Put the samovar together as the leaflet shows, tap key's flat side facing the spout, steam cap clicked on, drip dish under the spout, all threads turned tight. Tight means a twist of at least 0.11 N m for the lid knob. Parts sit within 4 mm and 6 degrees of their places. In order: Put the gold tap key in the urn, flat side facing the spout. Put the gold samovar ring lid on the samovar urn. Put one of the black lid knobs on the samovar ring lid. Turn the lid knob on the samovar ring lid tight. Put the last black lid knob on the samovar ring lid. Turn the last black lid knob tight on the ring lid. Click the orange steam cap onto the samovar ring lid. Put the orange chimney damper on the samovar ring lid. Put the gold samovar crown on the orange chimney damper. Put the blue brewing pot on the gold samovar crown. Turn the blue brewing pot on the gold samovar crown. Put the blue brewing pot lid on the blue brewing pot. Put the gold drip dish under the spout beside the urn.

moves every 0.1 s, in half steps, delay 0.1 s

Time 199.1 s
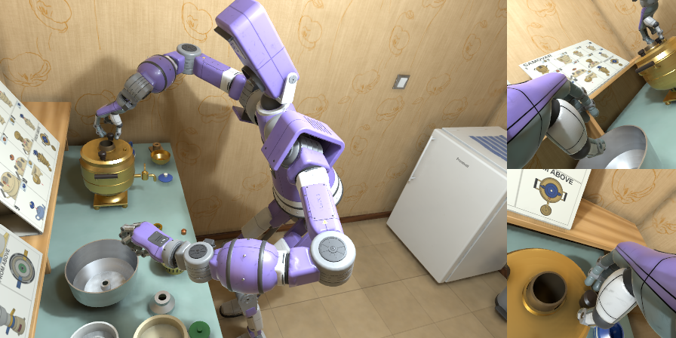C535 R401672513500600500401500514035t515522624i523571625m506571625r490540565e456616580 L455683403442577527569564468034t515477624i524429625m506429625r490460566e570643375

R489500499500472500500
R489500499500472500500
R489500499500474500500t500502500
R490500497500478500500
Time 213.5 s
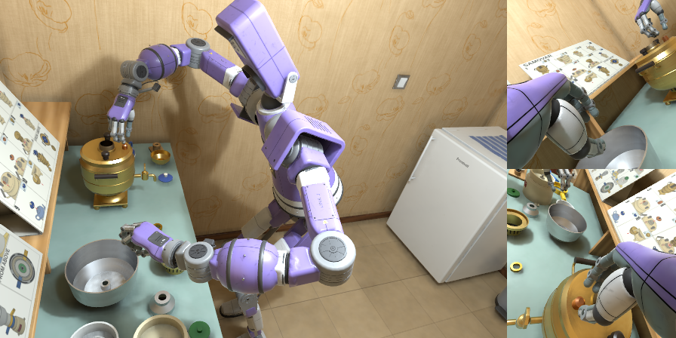C535 R418665504500600500479500402027t515526624i524568625m506568625r490540566e462612588 L455683403442577527569564468034t515477624i524429625m506429625r490460566e570643375

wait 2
Rt500497500i500504501m500498499
Rt500487502i498515503m499487489
Rt500474501i497528501m499478473
Rt500468499i494529498m500478461
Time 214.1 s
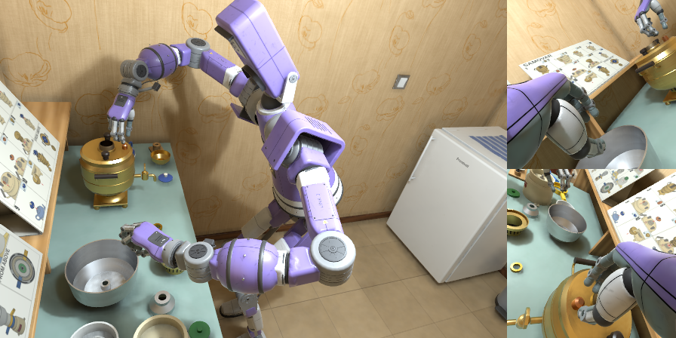C535 R417665504500600500479500402035t515518626i523578628m506559619r490540566e462612588 L455683403442577527569564468034t515477624i524429625m506429625r490460566e570643375

Rt500474497i494522496m501491464
Ri494511497m501498480
Rm500499492
Rm500499495
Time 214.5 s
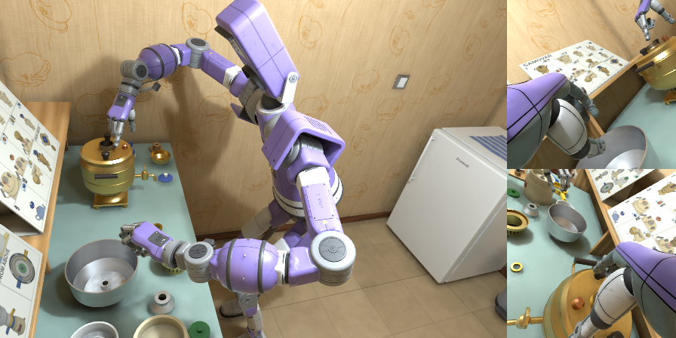C535 R418665504500600500479500402071t515489623i516605624m506544579r490540566e462612588 L455683403442577527569564468034t515477624i524429625m506429625r490460566e570643375

R498500501t500506501i500498500m500500496
R485492510501504504500t500512501i500493501
R465482523502508509500t500516501i500489501e507490505
R442474536502514516500t500513500i500490500e507488505
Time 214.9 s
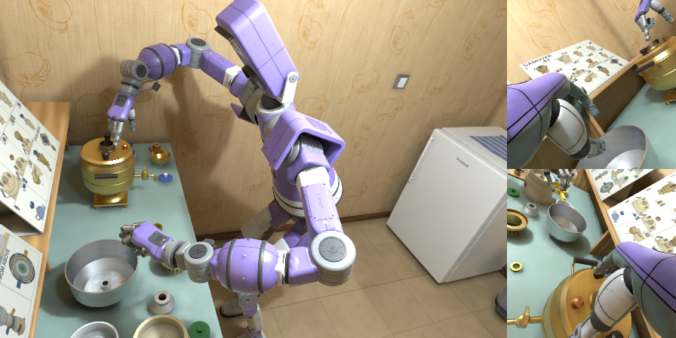C535 R415664505498600500477500403059t515497624i515598626m506543574r490540566e463611589 L455683403442577527569564468034t515477624i524429625m506429625r490460566e570643375

R428474547505518522500t500513500i500494499e509490508
R420492556507522525500t500514500i500492499e507500509
R420520564510524525500t500514500i500489500e509504511
R429546562511522527500t500512500i500489500
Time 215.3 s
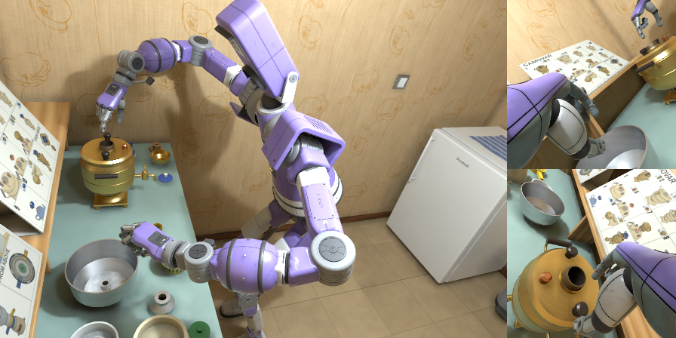C535 R400661515484599505464499407037t515514624i515587625m506543574r490540566e464610591 L455683403442577527569564468034t515477624i524429625m506429625r490460566e570643375

R436562561513522526500t500509500i500488500
R444572558513522526500t500501500i500488500
R446578558513522523500t500501500i500495500
R447584555515520522500t500499500i500498500
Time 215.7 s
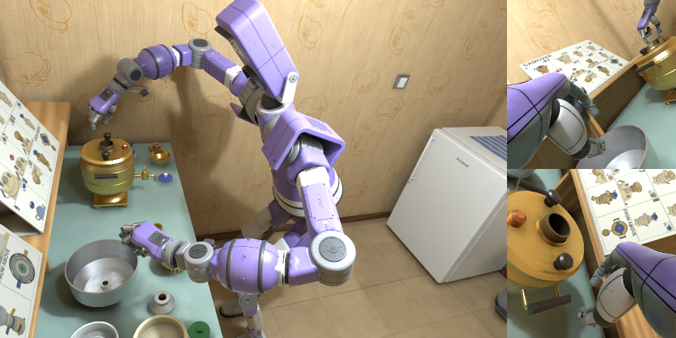C535 R386674528469593517450499413020t515522624i515572626m506543574r490540566e464615592 L455683403442577527569564468034t515477624i524429625m506429625r490460566e570643375

R449586551513518520500t501506499i501494499m500500499
R451588547512516518500t501500500i500498500m500501500
R454592545511514517500t500503499i500496499m500500501
R456596538512512516500t501511498i501489498m500500498r500500498
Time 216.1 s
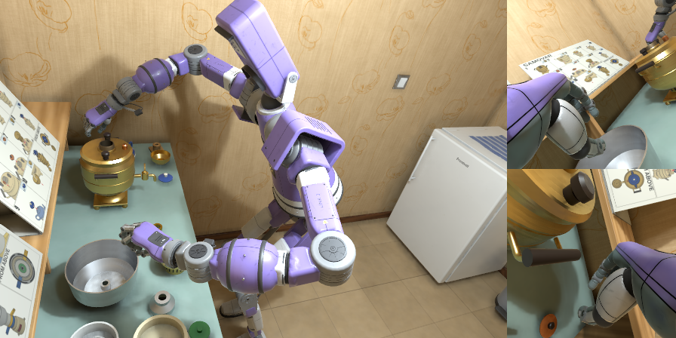C535 R375691540460587530439500421017t516525624i516569625m506544574r490540566e461622588 L455683403442577527569564468034t515477624i524429625m506429625r490460566e570643375

R458600531511510514500t499500500i500499500m500500501r500500501
R461600528510508513500t500505499i500494499m500500499r500500499
R465592523507506509500t499494501i499506501m500500501r500500501
R474574518506504508500t500496501
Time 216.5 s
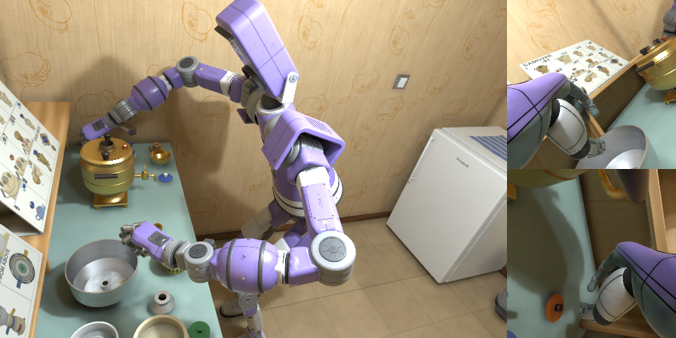C535 R366710547455580540434500425009t515529623i516563624m506544574r490540565e456635581 L455683403442577527569564468034t515477624i524429625m506429625r490460566e570643375

R483554511505502506500m500500501
R491528505
R497510500
hold
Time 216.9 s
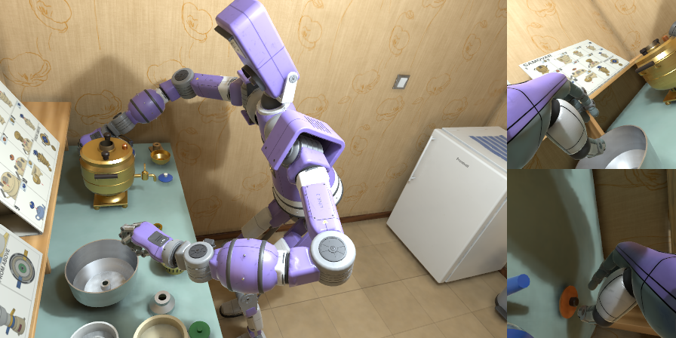C535 R363719549454578542433500426016t515525624i515568625m506544574r490540566e455640578 L455683403442577527569564468034t515477624i524429625m506429625r490460566e570643375

hold
R492516506
R484530512
R484536512
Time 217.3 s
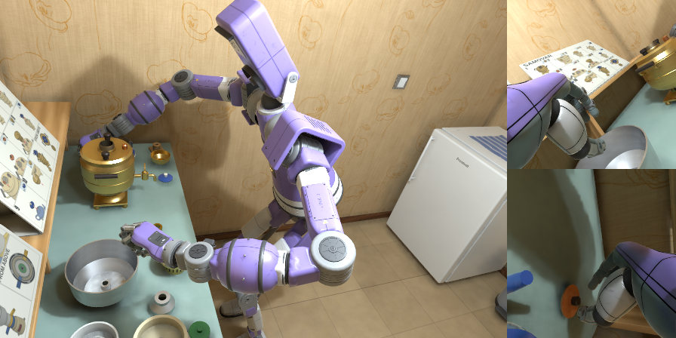C535 R362723550453578542433500426016t515525624i515568625m506544574r490540566e455643576 L455683403442577527569564468034t515477624i524429625m506429625r490460566e570643375

R490530510
R497518505
hold
hold
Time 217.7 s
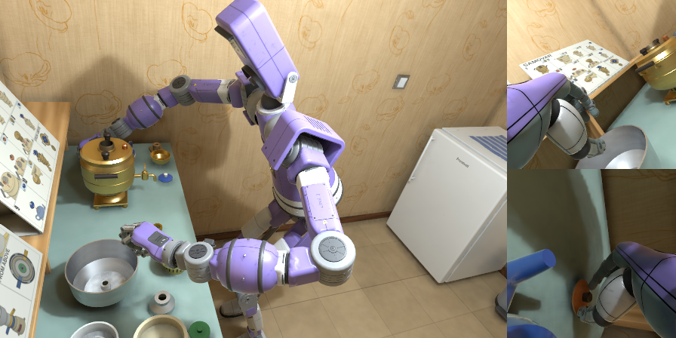C535 R360726552453578542433500426016t515525624i515568625m506544574r490540566e455646573 L455683403442577527569564468034t515477624i524429625m506429625r490460566e570643375

hold
Rt500503500i500498500
Rt500505500i500496500
Rt500505500
Rt500505500i500496500
Rt500504500i500496500
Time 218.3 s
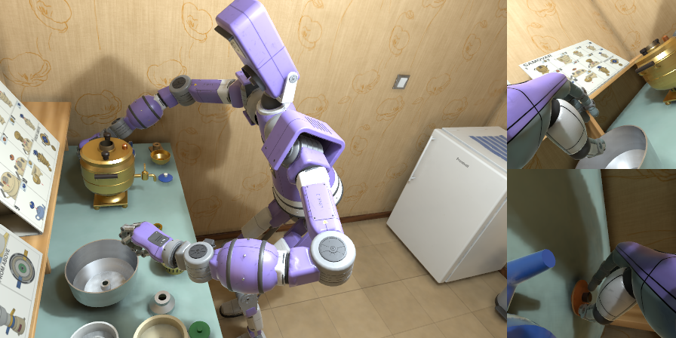C535 R360726552453578542433500426010t515529624i516565625m506543574r490540566e455646573 L455683403442577527569564468034t515477624i524429625m506429625r490460566e570643375

Rt500504500i500496500
Rt500504500i500495500
Rt499504500i500495500
Rt500502499i500498499
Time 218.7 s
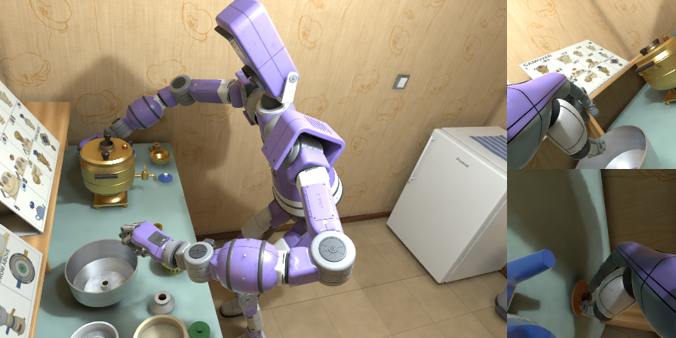C535 R360726552453578542433500426004t515533625i515561626m506543574r490540566e455646573 L455683403442577527569564468034t515477624i524429625m506429625r490460566e570643375

Rt501506498i501494498m500500498r500500499
Rt501508497i501493497m500500497r500500497
Rt501509498i501492498
Rm500500497r500500497
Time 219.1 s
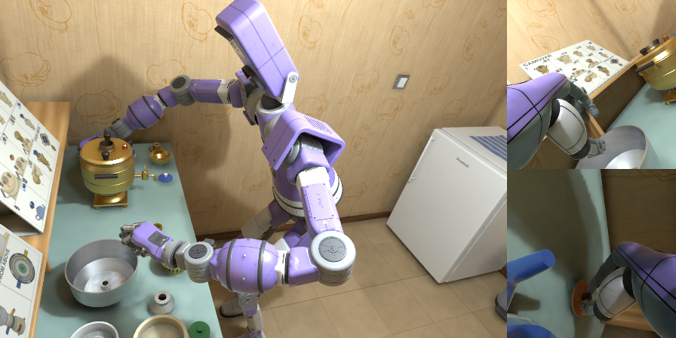C535 R360727552453578542433500426003t515534624i516560625m506544572r490541564e455646573 L455683403442577527569564468034t515477624i524429625m506429625r490460566e570643375

Ri501492498m500500497r500500497
Rm500500497
R499496498t501509497i502491497m500500497r500500497
R499476498m500500497r500501497
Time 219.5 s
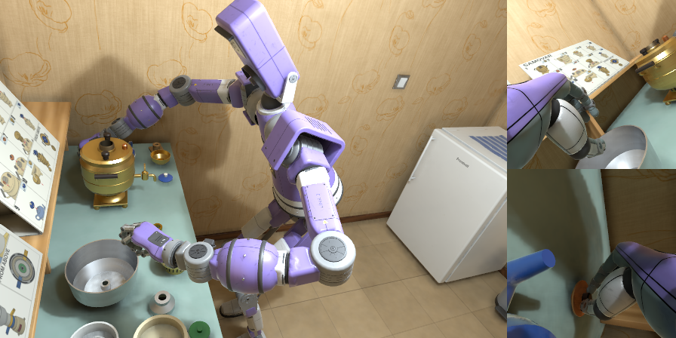C535 R360726552453578542433500426003t515534624i516560625m506544569r490541560e455646573 L455683403442577527569564468034t515477624i524429625m506429625r490460566e570643375

R502452499t501510497m500500497
R509426493500498500500i501491497m500500497r500501498
R518414483500492500500t501511496i501490496m500500497r500501498e506432536
R527408473500486500500e514426540
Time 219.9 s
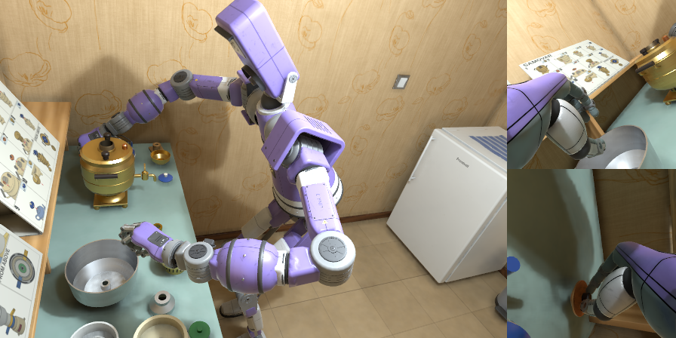C535 R361715550452577542434500425003t515534624i516559625m507544565r490542557e455636579 L455683403442577527569564468034t515477624i524429625m506429625r490460566e570643375

R534404465499482498500m500501498r500501499e520430541
R538404457500480497500t501511497
R537402450502480499500
R536406446500478500500e519456523
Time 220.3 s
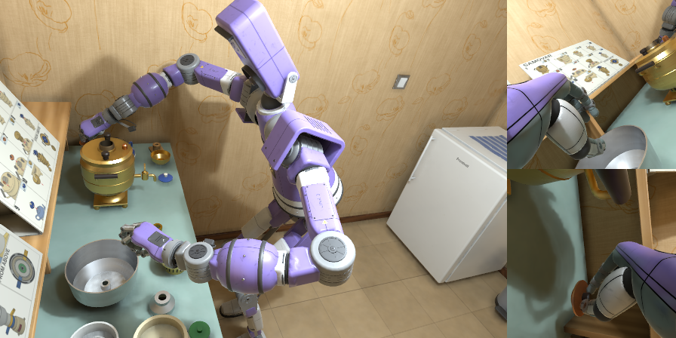C535 R368696543448578535444500417003t515534624i516559625m507545563r490543556e459623587 L455683403442577527569564468034t515477624i524429625m506429625r490460566e570643375

R534410443499476498500e518464519
R533412435499476498500
R535418431500474500500
R542422428500472500500
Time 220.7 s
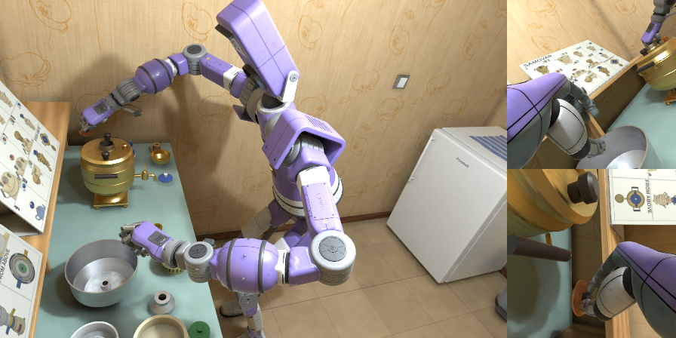C535 R375677530443578526458500409003t515534624i516559625m507545563r490543556e462616589 L455683403442577527569564467034t515477624i524429625m506429625r490460566e570643375

R546426430500472500500
R555436431500472497500
R563444432500470497500e507470499
R573454431500468500500e507474499
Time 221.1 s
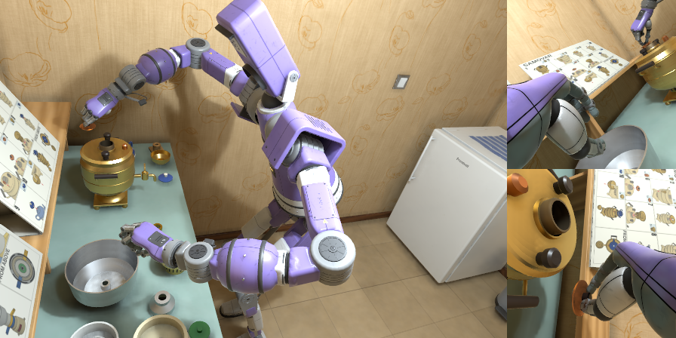C535 R385663515439578514478500403003t515534624i516559625m507545563r490543556e463610589 L455683403442577527569564468034t515477624i524429625m506429625r490460566e570643375

R581468435500468500500
R581486441499470498500
R571506451499474498500
R545524469500484500500
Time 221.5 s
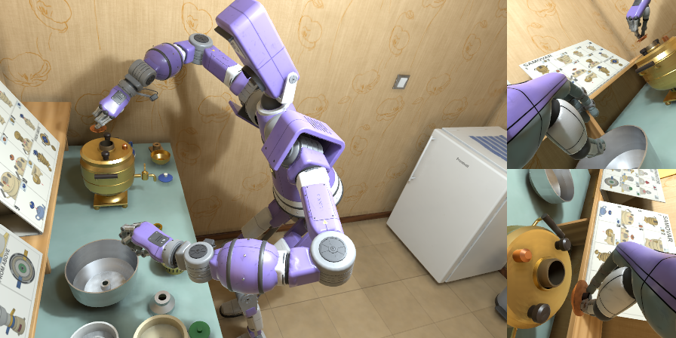C535 R401658502437578501499500400003t515534624i516559625m507545563r490543556e464608590 L455683403442577527569564468034t515477624i524429625m506429625r490460566e570643375

R518532488
R503526498499498498500
hold
hold
